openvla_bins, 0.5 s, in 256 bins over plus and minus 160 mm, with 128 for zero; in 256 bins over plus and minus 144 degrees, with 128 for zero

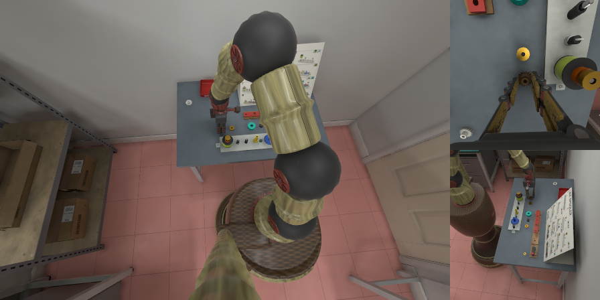R -22 -122 974, 0 36 93, 9 93 -36, 30. Camera 896, 0 -36 -93

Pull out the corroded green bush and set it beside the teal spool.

130 114 90 128 128 127 58
